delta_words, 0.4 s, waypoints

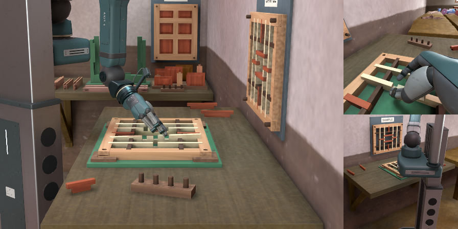R -22 356 1343, 68 74 3, 4 1 -100, 11, tips 16 28 124, 16 66 125, 6 43 73. Base. Camera 413, 0 22 97, 100 -1 0

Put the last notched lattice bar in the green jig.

R right 60 up 12 away 15 ccw 6 close 1t500500500i500500500m500500501 B500500500
